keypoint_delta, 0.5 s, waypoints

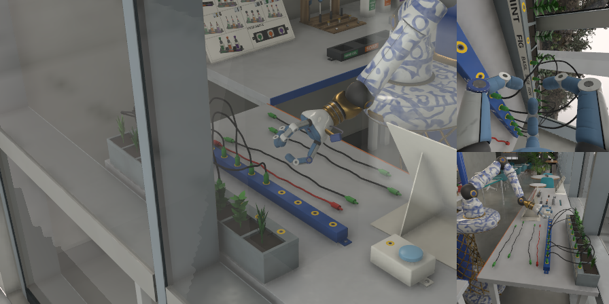R 88 858 1615, -84 37 -39, -51 -79 34, 36, tips 0 -26 133, 23 13 133, -23 13 133. Base. Camera 1013, -2 47 88, 100 5 0

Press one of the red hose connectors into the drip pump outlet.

R509475488533564564535562467t500500500i500500500m500500500 B500500500
